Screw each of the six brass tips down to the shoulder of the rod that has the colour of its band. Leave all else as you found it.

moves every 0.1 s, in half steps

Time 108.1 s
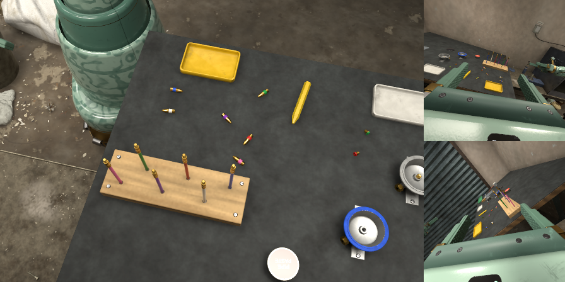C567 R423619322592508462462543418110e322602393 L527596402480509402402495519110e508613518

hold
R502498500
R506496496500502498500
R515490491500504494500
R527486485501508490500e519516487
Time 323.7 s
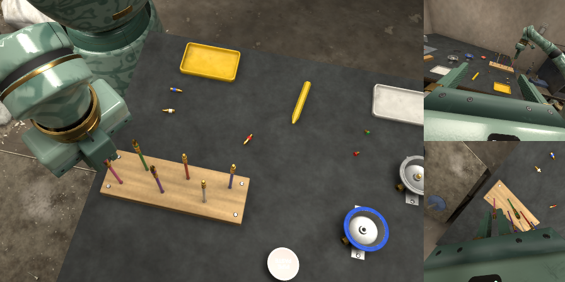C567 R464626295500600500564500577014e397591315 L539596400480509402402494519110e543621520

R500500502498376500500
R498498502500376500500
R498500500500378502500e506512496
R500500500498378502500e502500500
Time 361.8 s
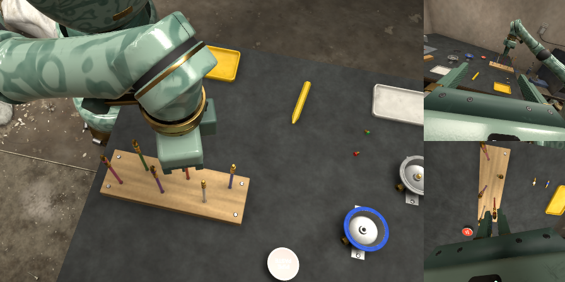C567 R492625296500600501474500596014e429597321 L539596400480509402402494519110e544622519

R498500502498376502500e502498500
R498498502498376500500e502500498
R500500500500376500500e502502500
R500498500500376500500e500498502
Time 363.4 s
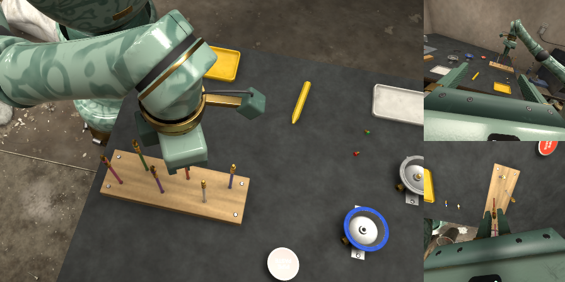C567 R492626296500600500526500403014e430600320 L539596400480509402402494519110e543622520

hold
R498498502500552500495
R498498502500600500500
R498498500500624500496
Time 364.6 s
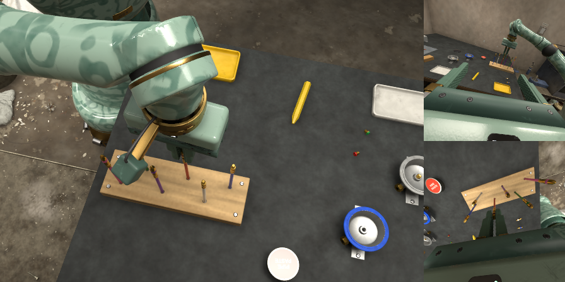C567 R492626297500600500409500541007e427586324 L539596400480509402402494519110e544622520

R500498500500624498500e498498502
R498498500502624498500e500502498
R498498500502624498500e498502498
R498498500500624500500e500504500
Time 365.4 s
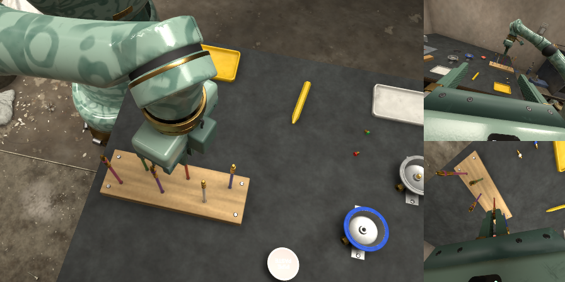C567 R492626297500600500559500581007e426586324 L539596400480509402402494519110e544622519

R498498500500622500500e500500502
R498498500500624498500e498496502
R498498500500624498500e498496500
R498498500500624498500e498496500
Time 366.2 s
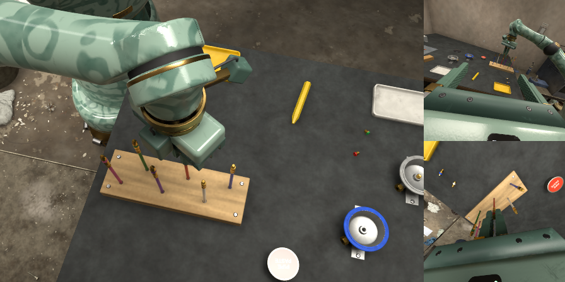C567 R492626297500600500569500428007e427583325 L539596400480509402402494519110e543622519

R500498500500528500500
hold
hold
R498498500498450500507
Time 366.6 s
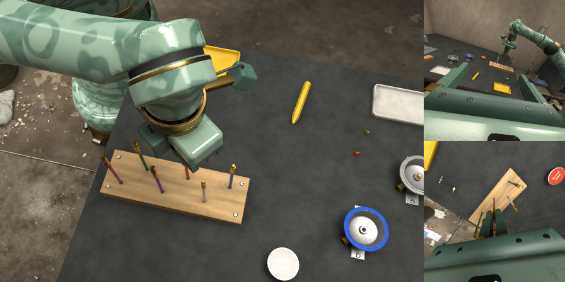C567 R492626297500600500567500426007e427582326 L539596400480509402402494519110e543622520

R500498500498400500500
R500500502500376500500
R500500502500376502500
R498500502500376502500
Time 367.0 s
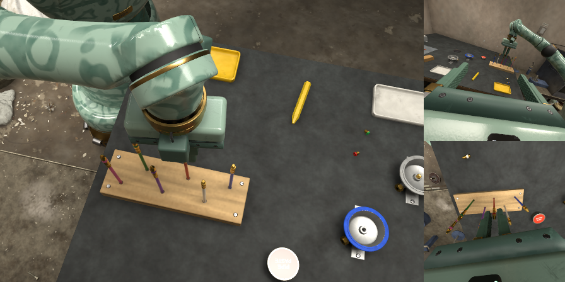C567 R492626297500600500600500505014e427587323 L539596400480509402402494519110e543622520

R498498502500376500500
R498498500498376500500
R500500500498378500500
R500500502500378502500
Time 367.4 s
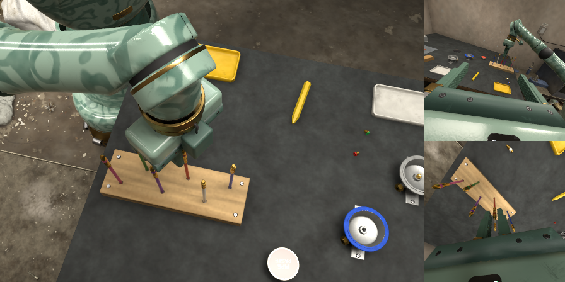C567 R492626296501600500568500573014e427593321 L539596400480509402402494519110e543622520

R500500502500376502500
R500500502498376500500
R498500502498376500500e502512496
R498498500498378502500e498498502
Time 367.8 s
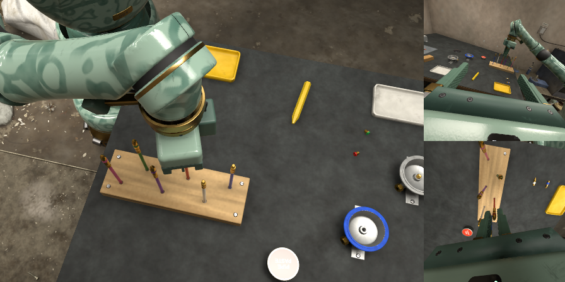C567 R492626297501600500485500599014e429598320 L539596400480509402402494519110e543622519

R500496500498376502500e500494504
R500498502498376500500e500498500
R498500502500376500500e502502498
R498500500500378502500e500502502
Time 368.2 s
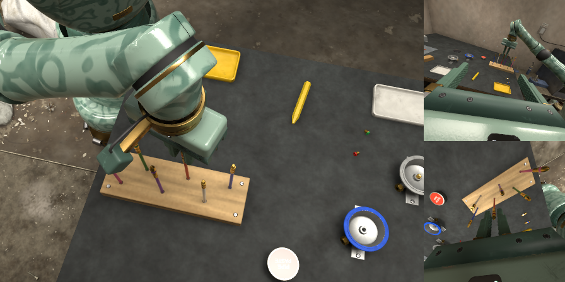C567 R492626297500600501408500539014e429597320 L539596400480509402402494519110e544622519

R500500500498378500500e500496500
R500496502498378500500
R498498502498376500500e502502498
R500500500500376500500e498496500
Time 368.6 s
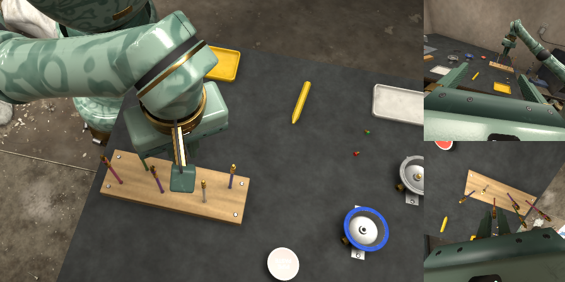C567 R492626297500600500411500454014e429598321 L539596400480509402402494519110e543622520

R498498500500378500500e498496500
R498498502498376500500e500500498
R500498502498382500500e500500500
R500500500500426500500
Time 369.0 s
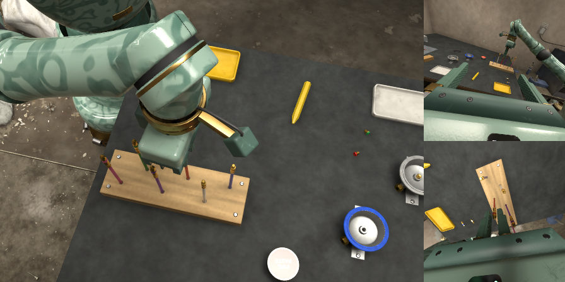C567 R492626297500600500469500405014e429597321 L539596400480509402402494519110e544622519

R500498500500472500500
hold
hold
R498498500500550500495
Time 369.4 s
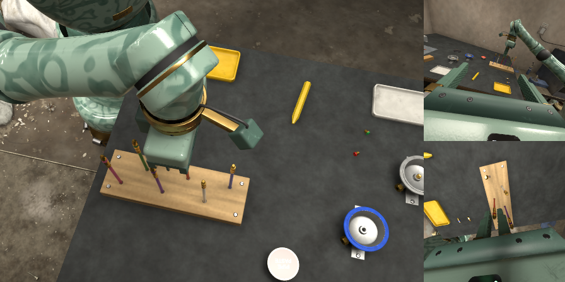C567 R492626297500600500478500403014e429597321 L539596400480509402402494519110e544622519

R498498500500600500500
R498498500500622498497
R498498500500624498500
R498498500502624498500
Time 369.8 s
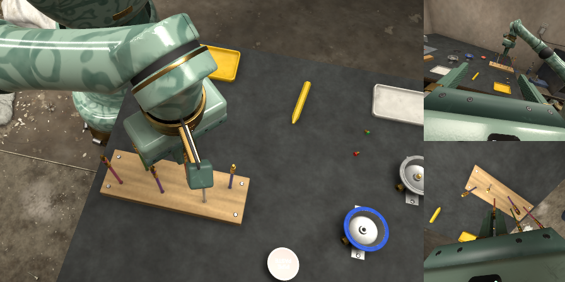C567 R492626297500600500411500455007e427592321 L539596400480509402402494519110e543622519

R498498500502624500500e491468512
R498498500500622500500
R498498500500624500500
R498498500500624500500e500486506
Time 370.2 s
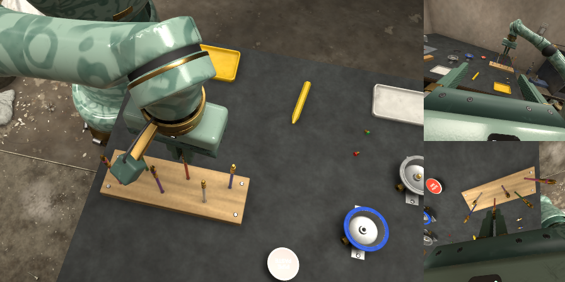C567 R492626297500600500409500541007e426586323 L539596400480509402402494519110e544622519

R498498500500624500500e500494502
R498498500500622500500e500498500
R498498500500622498500e500498498
R498498500502624498500e500500498
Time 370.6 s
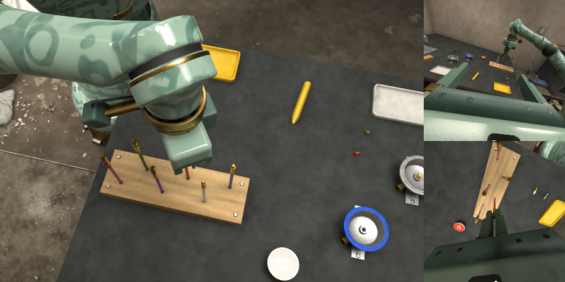C567 R492626297500600500475500597007e426585324 L539596400480509402402494519110e544622519

R498498500502624498500e500500498
R498498500500624500500e500500500
R498498500500624500500e500500500
R498498500500622500500e500500500
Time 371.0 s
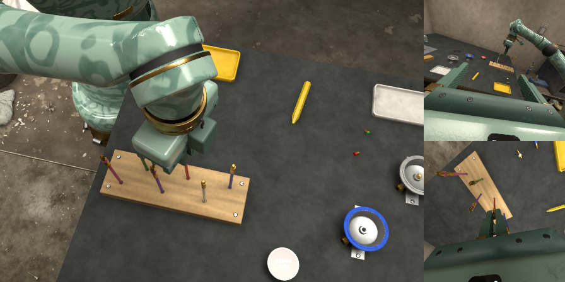C567 R492626297500600500560500580007e426586324 L539596400480509402402494519110e544622519

R498498500502624498500e500500498
R498498500500624498500e500498498
R498498500500624498500e500498498
R498498500500624500500e498500500
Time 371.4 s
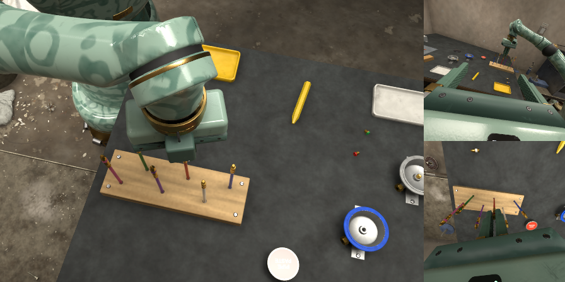C567 R492626297500600500600500503007e426585324 L539596400480509402402494519110e544622519

R498498500502624498500
R498498500500624498500
R498498500500614500500
R498498500500574500500
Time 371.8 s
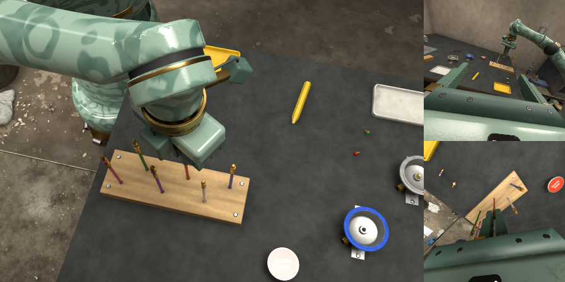C567 R492626297499600501569501428007e427582326 L539596400480509402402494519110e544622519

R498498500500528500500
hold
hold
R498498500498450500507
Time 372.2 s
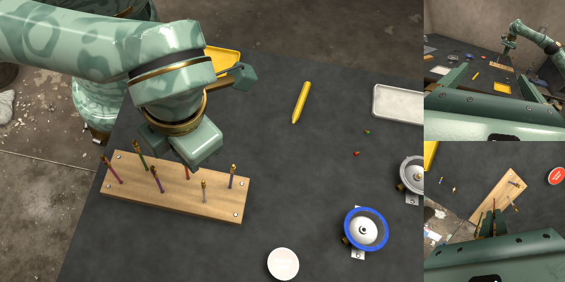C567 R492626297500600501565501424007e427582326 L539596400480509402402494519110e544622519

R498498500498400500500
R498498500500378500500
R500500502500376502500
R500500502498376502500
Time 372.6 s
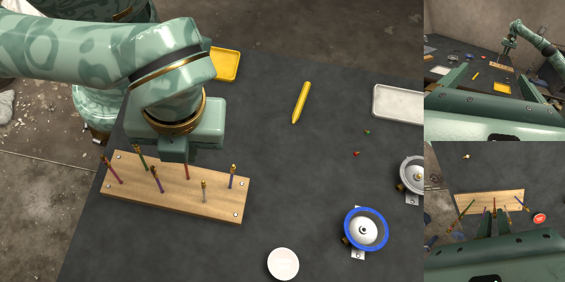C567 R492626297500600500600500505014e427587323 L539596400480509402402494519110e544622519

R500500502498376500500
R498500502500376500500
R500500502500376502500
R500498502500376502500
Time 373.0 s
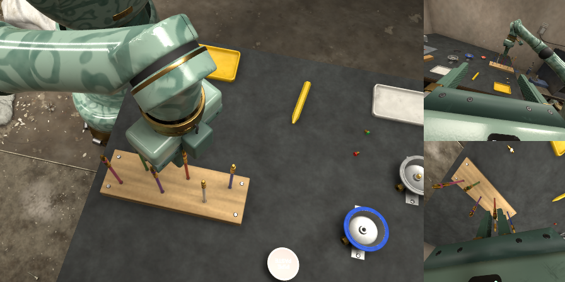C567 R492626297500600500559500581014e427593321 L539596400480509402402494519110e544622519

R500498502500378502500
R498500500498376500500
R500500500498378500500e504516498
R500500500498376500500e500500500
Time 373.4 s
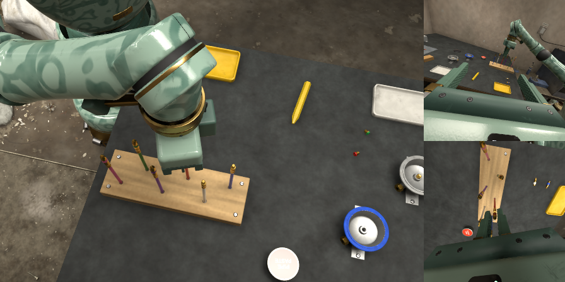C567 R492626296500600500474500597014e429597320 L539596400480509402402494519110e544622519

R498498502498376502500
R498500502498376502500e498500500
R500500500500376500500e500498500
R498496500500376500500e500498500
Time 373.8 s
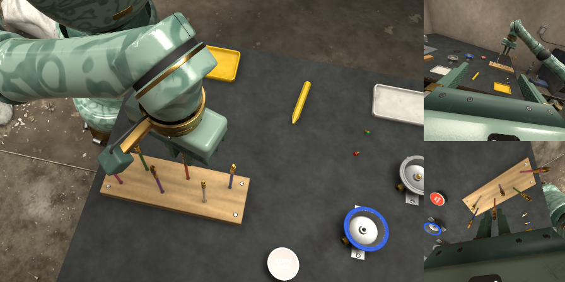C567 R492626296500600500408500540014e429597320 L539596400480509402402494519110e543622520

R498498502498378500500e500502498
R500498502498378500500e498500500
R500498502498376500500e500496500
R500500500500376502500e504500502
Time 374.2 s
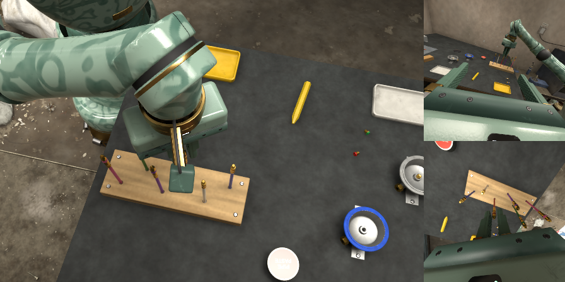C567 R492626297500600500412500453014e429597320 L539596400480509402402494519110e543622520

R498500500500376502500e504502500
R498498500500376500500e500500500
R498496502498382498500e494498498
R498498502498428500500
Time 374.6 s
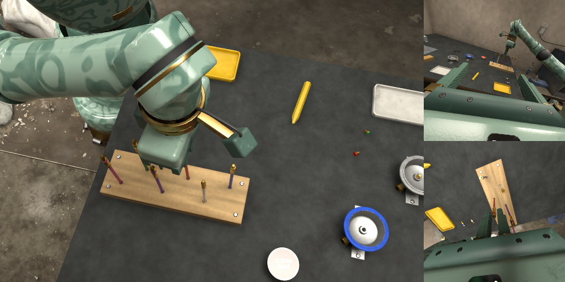C567 R492626297500600500476500403014e429597320 L539596400480509402402494519110e544622519

R500500500500472500500
hold
R500498502500500500500
R498498502500508500495
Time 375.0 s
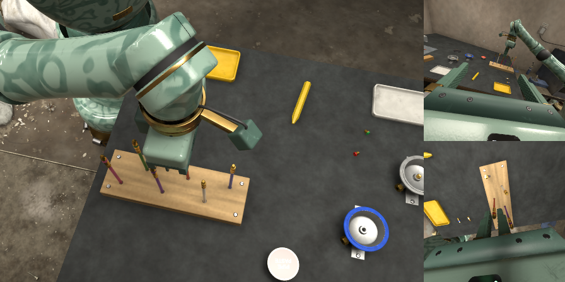C567 R492626297500600500480500402014e429597320 L539596400480509402402494519110e544622519

R500498502500550500500
R500498500500596500495
R500498500500618498497
R498498502500624498500
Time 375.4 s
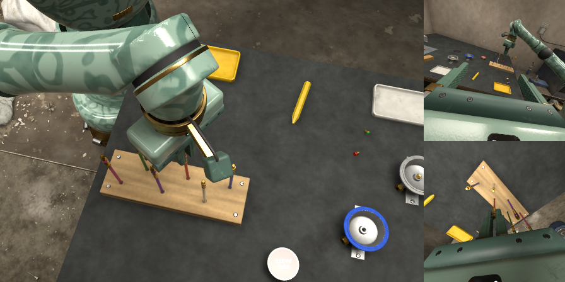C567 R492626297500600500431500427008e428594321 L539596400480509402402494519110e544622519

R498498502500624500500
R498498502500624500500
R498498502500624500500
R498498500502622498500
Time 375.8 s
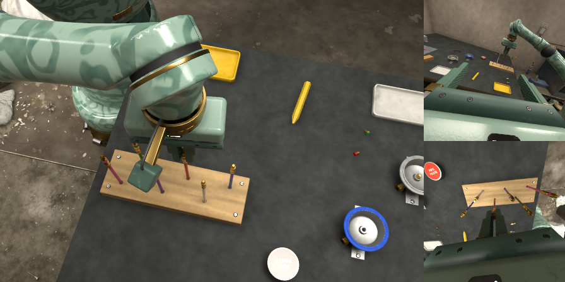C567 R492626297500600500400500508007e427588323 L539596400480509402402494519110e544622519

R498498502502624498500
R498498500500624500500e500490504
R498498502500624500500e504502500 Le502504498
R498498502502622500500e502502500
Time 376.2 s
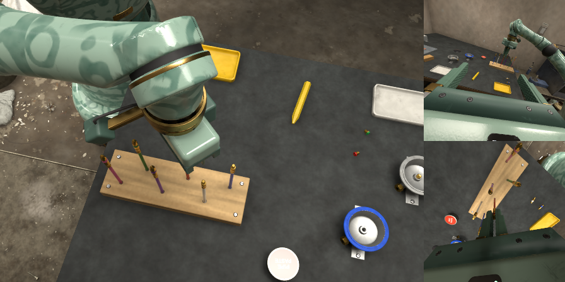C567 R492626297500600500454500589007e426586324 L539596400480509402402494519110e544623519

R498498502502624498500e502500500
R498498500500624500500e502504500
R498498500500624500500
R498498500500622498500e500494500
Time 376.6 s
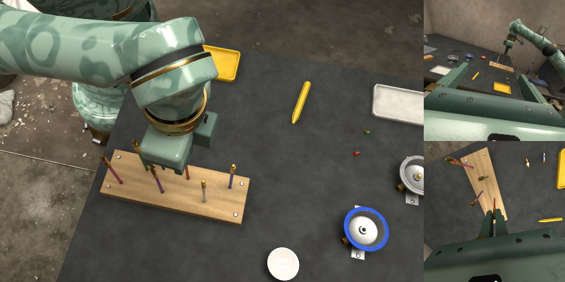C567 R492626297499600500540500592007e427586324 L539596400480509402402494519110e544622519

R498498500500624498500e498498498
R498498500502624498500e498500498
R498498500500626498500e500498498
R498498500500624500500e498500500
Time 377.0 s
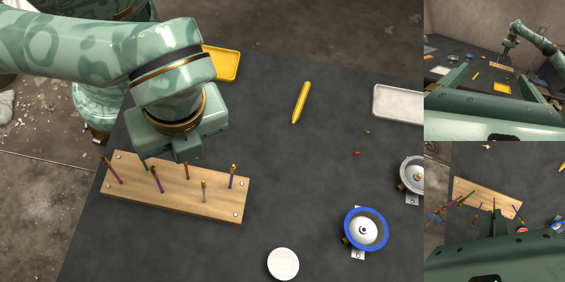C567 R492626297500600500593500537007e426585324 L539596400480509402402494519110e544622519

R498498500500626500500e500500498
R498498500500624498500
R498498500500624498500
R498498500500614498500
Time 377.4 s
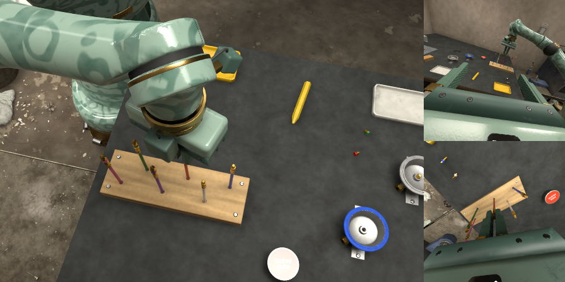C567 R492626297500600500581500441007e426583325 L539596400480509402402494519110e544622519

R498498500500574500500
hold
R498498500500504500500
hold
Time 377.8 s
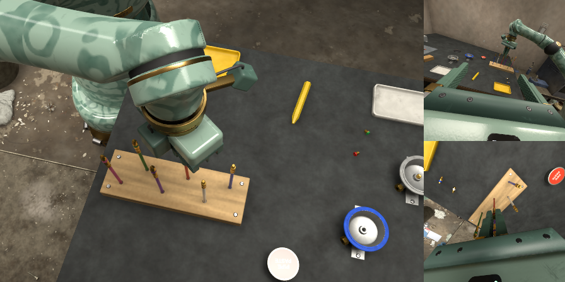C567 R492626297500600500565500424007e427582326 L539596400480509402402494519110e544622519

R498498500500492500507
R498498500500450500500
R498498500498404500500
R498498500498382500500
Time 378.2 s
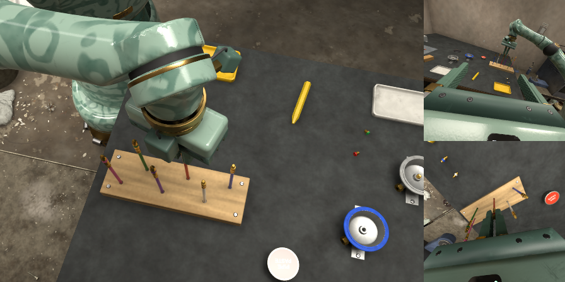C567 R492626297500600500592500460007e426584325 L539596400480509402402494519110e544622519

R498498500500376500500
R498498500500374500500
R500500502498374500500
R500500502498376502500
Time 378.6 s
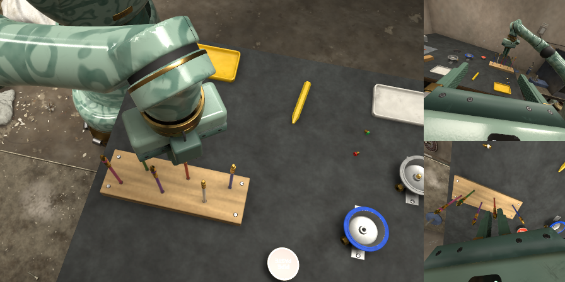C567 R492626297501600500588500548014e426590322 L539596400480509402402494519110e544622519

R500500502500378502500
R500500502500378502500
R500500502498378500500
R500498502498376500500
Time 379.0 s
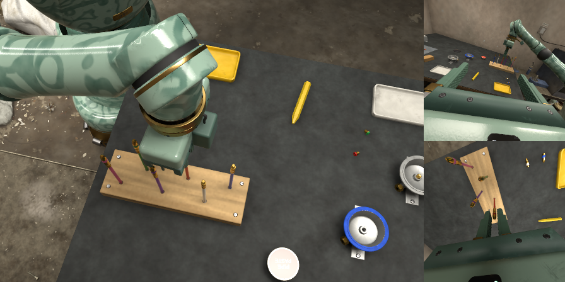C567 R492626297501600500518500598014e428595321 L539596400480509402402494519110e544622519

R498498502498376502500e506514498
R498500502498376502500e502504500
R498500502500376502500e498500502
R500500500500376500500e502500500
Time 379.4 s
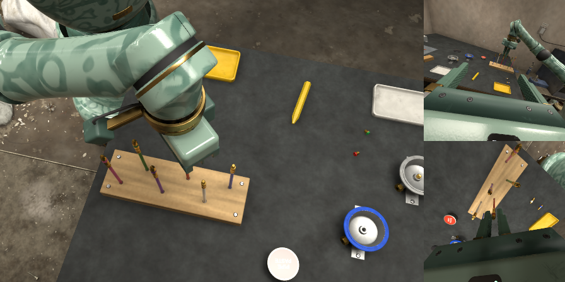C567 R492626297500600500435500576014e429597320 L539596400480509402402494519110e544622519

R500498500500376500500e502500500
R500498500498376500500e500500500
R498498502498378500500e502500498
R498498502498376500500e500500498
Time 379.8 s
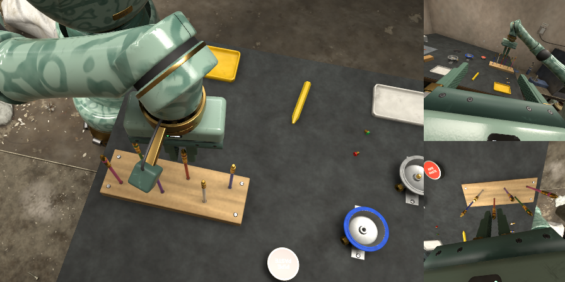C567 R492626297500600500400500496014e429597320 L539596400480509402402494519110e544622519

R500500500500376500500e500500500
R500498500498376500500e500498500
R500498502498376500500e500498500
R498498502498376500500e498500498
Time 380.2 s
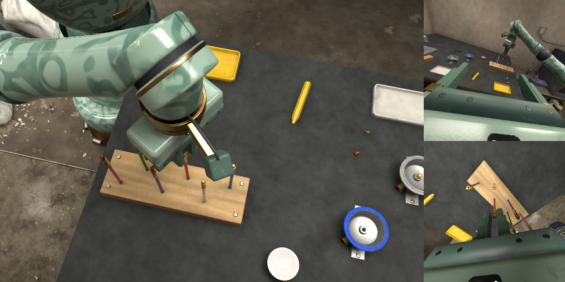C567 R492626297500600500440500420014e429597320 L539596400480509402402494519110e544622519

R498500500500386500500e502502498
R498500500500424500500
hold
hold
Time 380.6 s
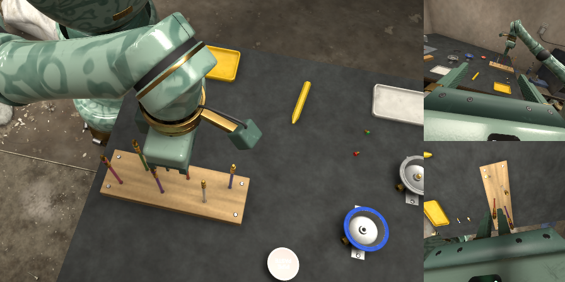C567 R492626297500600500481500402014e429598320 L539596400480509402402494519110e544622519

R500498500500500500500
R500498500
hold
R498498502500508500495
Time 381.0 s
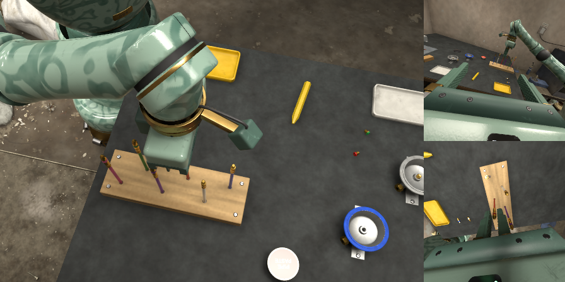C567 R492626297500600500481500402014e429598320 L539596400480509402402494519110e544622519

R498498502500550500500
R498498500500596500497
R498496500500618500500
R498496500500624500500
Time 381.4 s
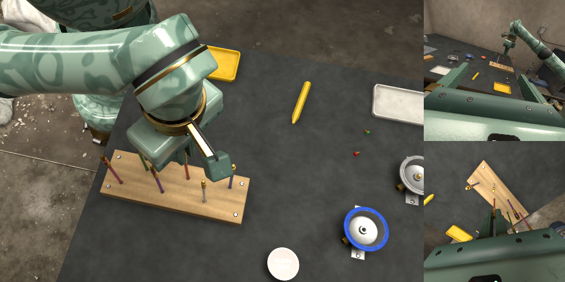C567 R492626297500600500432500427007e428594321 L539596400480509402402494519110e544622519

R498496500500626500500
R498496500500624500500
R498498500500622498500e493466510
R498498500500624498500
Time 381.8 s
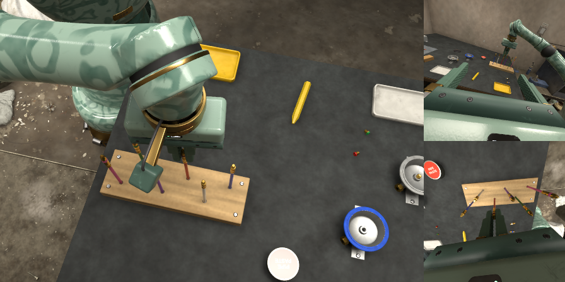C567 R492626297500600500400500507007e426588323 L539596400480509402402494519110e544622519

R498498500500626500500e501482510
R498498500502624500500e502494504
R498498500502624500500e500502502
R498498500500624500500e500504500
